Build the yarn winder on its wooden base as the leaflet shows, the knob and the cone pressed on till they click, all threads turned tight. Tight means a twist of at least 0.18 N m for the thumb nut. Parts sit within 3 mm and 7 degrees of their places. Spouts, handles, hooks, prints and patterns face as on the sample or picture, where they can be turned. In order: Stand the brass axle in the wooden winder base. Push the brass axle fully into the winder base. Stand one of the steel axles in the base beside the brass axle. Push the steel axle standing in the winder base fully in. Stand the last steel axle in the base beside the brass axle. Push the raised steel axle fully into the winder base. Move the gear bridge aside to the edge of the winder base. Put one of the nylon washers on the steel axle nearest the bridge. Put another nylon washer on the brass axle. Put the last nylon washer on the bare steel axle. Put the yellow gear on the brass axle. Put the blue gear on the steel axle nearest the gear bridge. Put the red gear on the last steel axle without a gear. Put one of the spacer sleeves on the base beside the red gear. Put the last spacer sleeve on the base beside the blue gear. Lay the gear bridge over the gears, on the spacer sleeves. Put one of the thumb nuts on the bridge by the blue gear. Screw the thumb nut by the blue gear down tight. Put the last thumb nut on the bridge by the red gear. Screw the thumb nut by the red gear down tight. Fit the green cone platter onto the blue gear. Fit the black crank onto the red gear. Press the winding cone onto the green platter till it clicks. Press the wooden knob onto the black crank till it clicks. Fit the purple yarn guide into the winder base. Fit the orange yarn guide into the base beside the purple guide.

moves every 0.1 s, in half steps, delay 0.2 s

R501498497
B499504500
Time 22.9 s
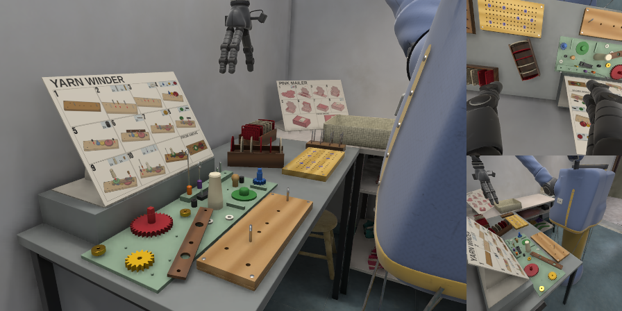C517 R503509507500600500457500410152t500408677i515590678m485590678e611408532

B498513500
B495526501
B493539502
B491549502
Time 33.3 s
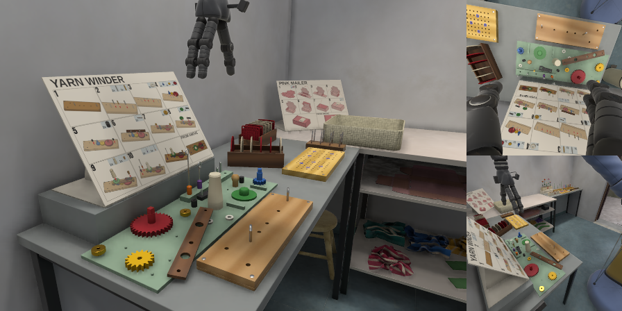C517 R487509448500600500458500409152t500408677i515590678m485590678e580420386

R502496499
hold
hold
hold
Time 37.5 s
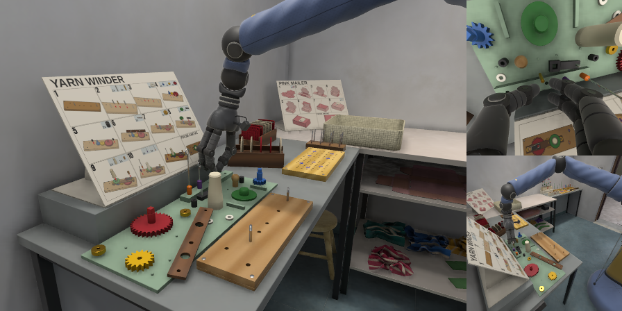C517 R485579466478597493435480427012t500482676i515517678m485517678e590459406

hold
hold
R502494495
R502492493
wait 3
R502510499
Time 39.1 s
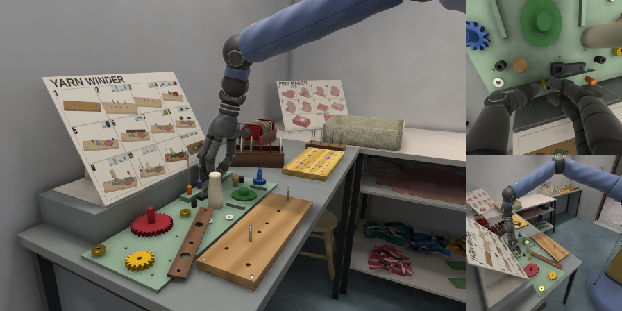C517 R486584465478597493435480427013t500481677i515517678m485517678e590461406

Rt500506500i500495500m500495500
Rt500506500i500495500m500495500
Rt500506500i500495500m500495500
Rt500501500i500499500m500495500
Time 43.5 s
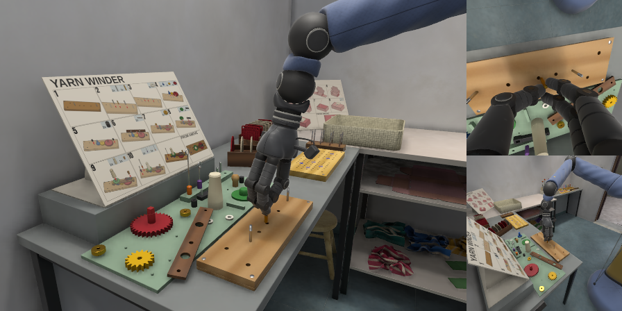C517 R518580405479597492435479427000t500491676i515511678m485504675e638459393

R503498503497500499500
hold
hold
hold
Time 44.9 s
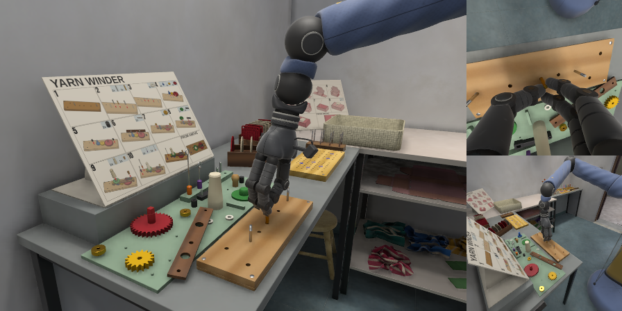C517 R518581407480597488435478428000t500491676i515511678m485504675e636461394

hold
hold
Rt500507497i500489495
Rt500503499i500495499m500499500
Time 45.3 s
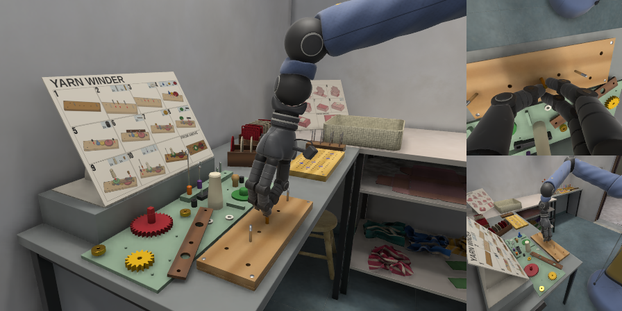C517 R518582407480597488435478428000t500491676i515511678m485504675e636461394

Rt500499500i500501500m500501500
Rt500498500i500502500m500502500
Rt500497500i500503500m500503500
Rt500496500i500503500m500504500
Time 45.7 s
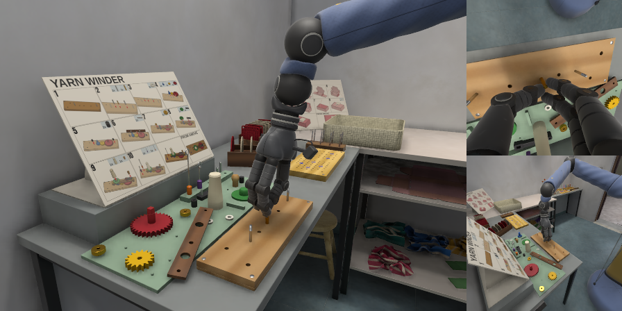C517 R518582407480597488435478428000t500490676i515512678m485505676e636461394

Rt500493500i500505500m500508501
Ri500503500m500508502
Ri500501500m500507502
hold
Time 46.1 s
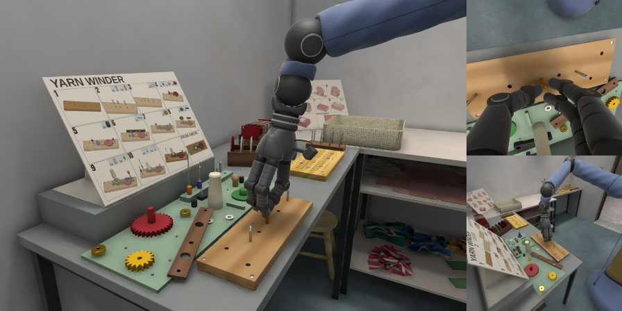C517 R518582407480597488435478428007t500484676i515517678m485511676e636461394

R501496497
R501484497
R501470497502498499500m500501500
R500464496506498493500
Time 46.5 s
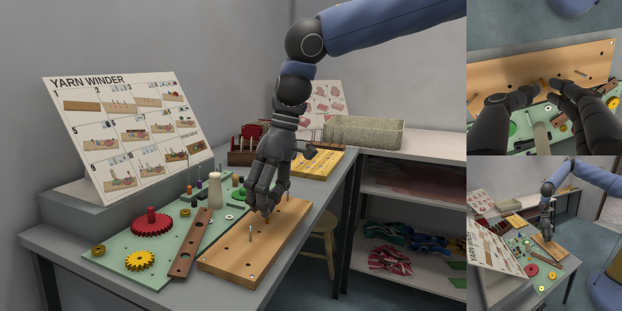C517 R518582407480597488435478428012t500482676i515517678m485516678e636461394

R497468493510500487500
R493480488512502482500e464514523
R494490485512500482500e460530529
R494496485511500485500e458524525
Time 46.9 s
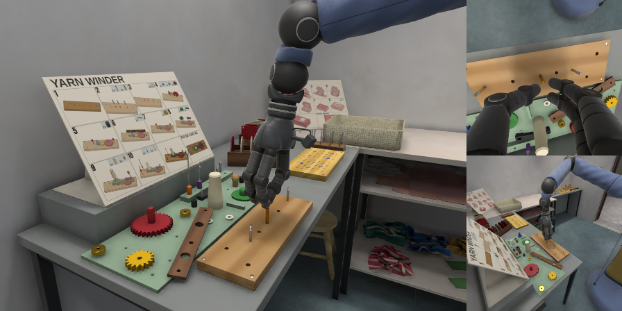C517 R518576406486599493434486426012t500482676i515517678m485517678e634459394

R495496487511500485500e452502519
R496496484511502485500e448486514
R496498484511502485500e441468508
R495498487509500486500e438450501
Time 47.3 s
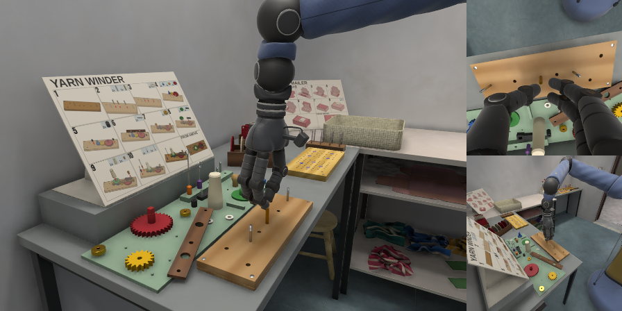C517 R517575404498600501433499426012t500482676i515517678m485517678e625462399

R495502487508500488500e436442495
R495506487509500490500e437446492
R498510490507500491500e448460494
R500506494e473484498
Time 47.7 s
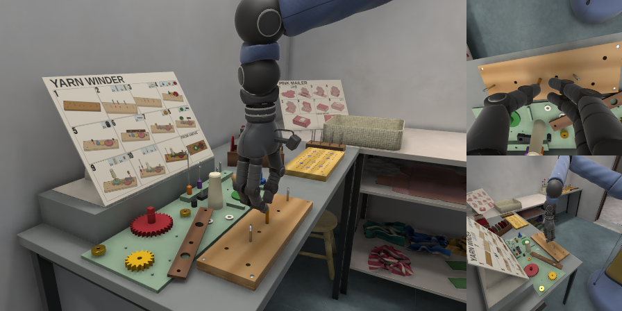C517 R516576401507599509433511427012t500482676i515517678m485517678e611451399

Re496500501
hold
R501496497
R499498496
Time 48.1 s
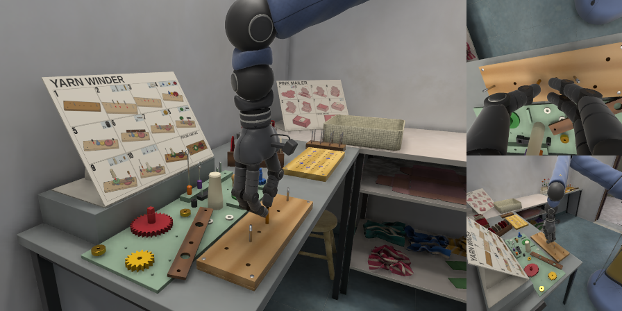C517 R515578401511599511434515427012t500482676i515517678m485517678e604445398

R499502496
R501506497
R503508497
R503510497
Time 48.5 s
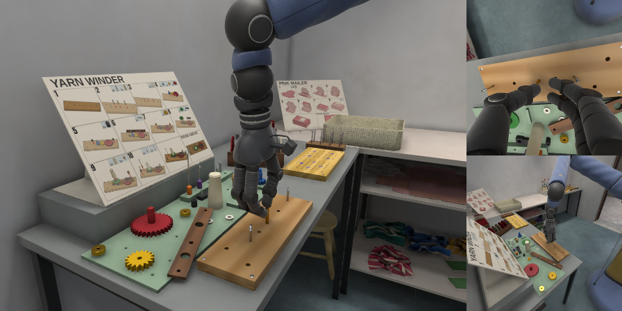C517 R515578400511599511434515427012t500482676i515517678m485517678e603445398

R501512497t500499501
R501512497
R501514497
R501514497
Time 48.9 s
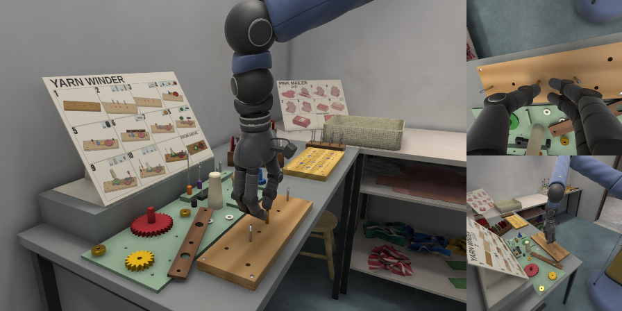C517 R515580401511599511434516427012t500482676i515517678m485517678e603445398

R503516497
R503514497
Rt500499502
hold
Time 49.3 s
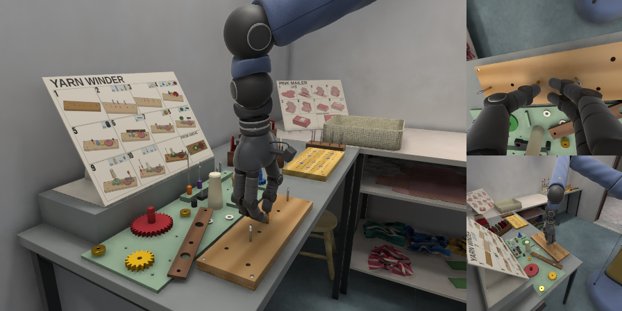C517 R515581401511599512434516427012t500482676i515517678m485517678e602446399

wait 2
R501504497
R501498497t500498502
R501496497t500498501
R501494497
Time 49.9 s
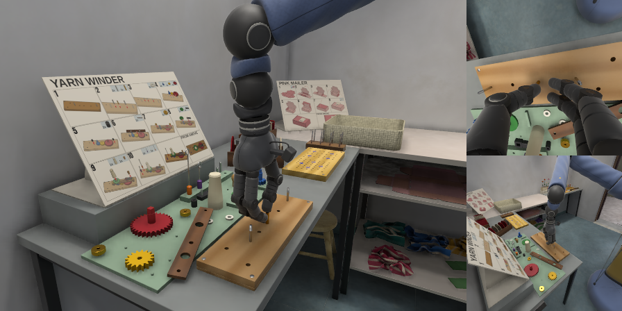C517 R515581401511599512434516427012t500482677i515517678m485517678e601445399

R500480500499492503500
R497464508499482503500t500500499e512470482
R493458520498472501500t500501499e501448474
R488462530498466501500e501460480
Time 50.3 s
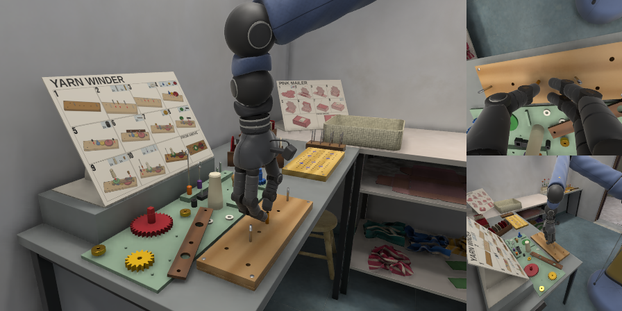C517 R515580401510599511435515425014t500480678i515517678m485517678e603446398

R488474535496462501500e510486492
R487482539496462501500
R489486537498462501500
R488490535498462501500
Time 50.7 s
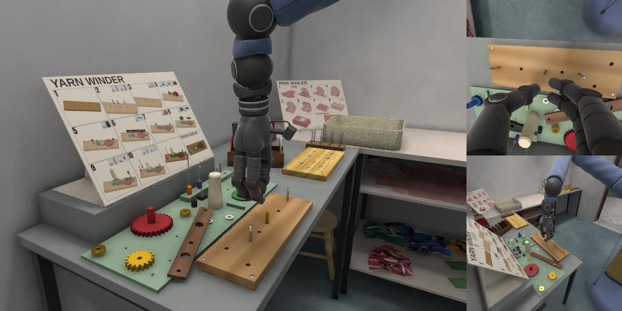C517 R512572407507599511454513412013t500481677i515517678m485517678e604437394

R487492533498462501500e507516508
R488492530498464501500e509526512
R488494530498462501500e504518509
R490496530498462501500
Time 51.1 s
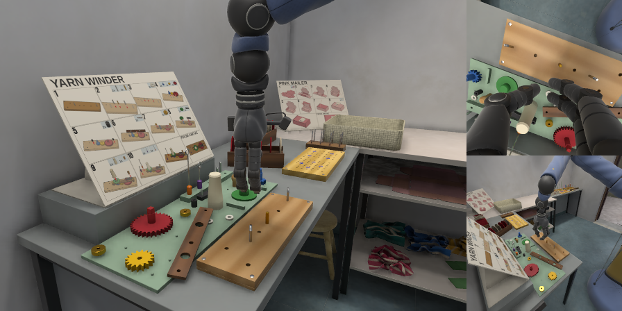C517 R510571415504599510481510402013t500481677i515517678m485517678e605437394

R490494530498462501500
R490494530498462501500
R489494528500462500500
R491496527499464498500
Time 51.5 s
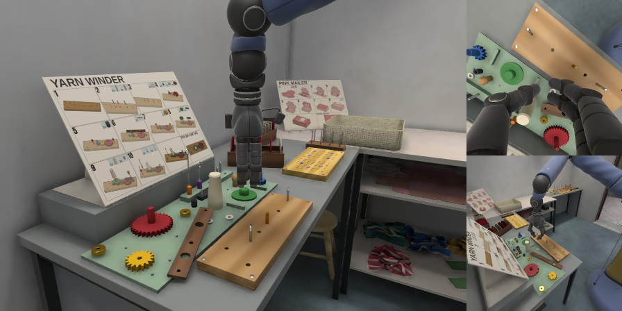C517 R507570422501600508509508401013t500481677i515517678m485517678e604438394

R491496527497464499500
R489494528498464501500
R491494527500462500500
R493494526499462498500
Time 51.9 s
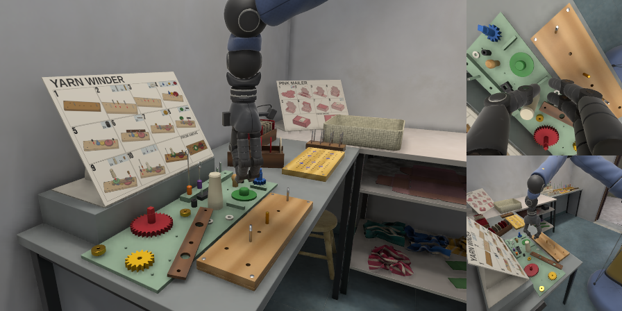C517 R505570428500600506535506407013t500481677i515517678m485517678e601436394

R490494525499462498500
R490496525499464498500
R491494527499464498500
R491496527499462498500
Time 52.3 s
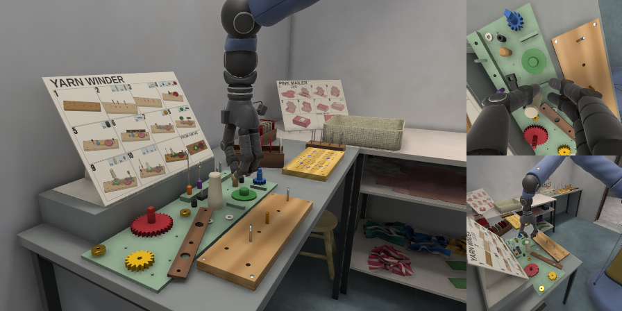C517 R502570435500600505560504420013t500481677i515517678m485517678e596434394

R491494527499462498500
R491494527499462498500
R489494528499462498500
R489494528499464498500
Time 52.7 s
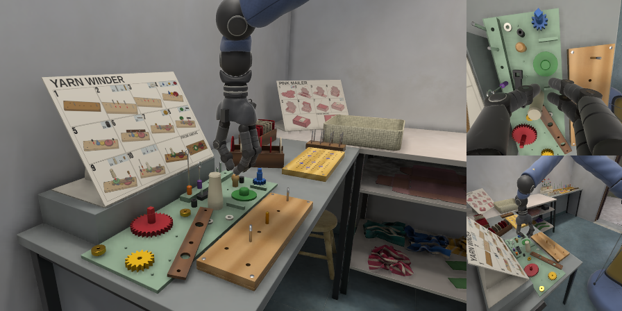C517 R500570441501600503580501440013t500481677i515517678m485517678e589431393

R490494525501464497500
R491494527501462497500
R490492530502462499500
R492494529501462497500
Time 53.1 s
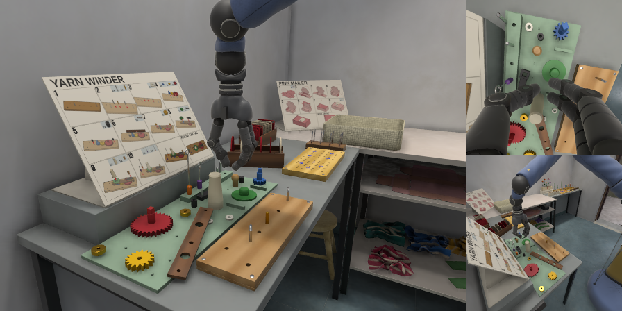C517 R498569447502600503593499464013t500481677i515517678m485517678e581429391

R489494528501462497500
R489494528501464497500
R490494530502464499500
R491496531502462499500
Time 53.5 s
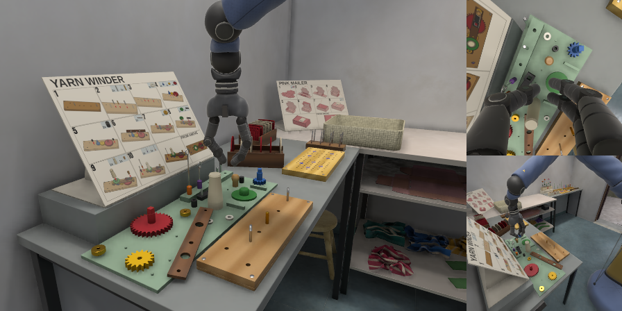C517 R495569454503600503600497492013t500481677i515517678m485517678e572426390

R490496534501462497500
R486498536503464497500
R486502536504464499500
R489506537502462499500
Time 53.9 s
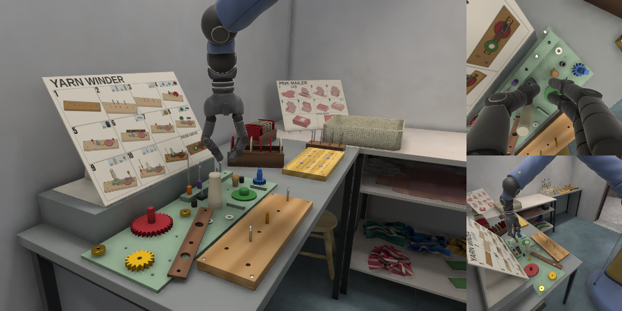C517 R493569461504600505598495519013t500481677i515517678m485517678e564426388

R489516537502462499500
R487526533504464499500
R492530523504472499500
R497528510503482501500
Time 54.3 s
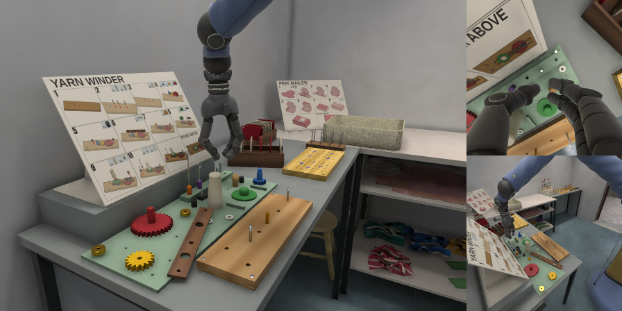C517 R490571469504600506589493546013t500481677i515517678m485517678e555427388

R501514502503492501500
R502502499
hold
hold
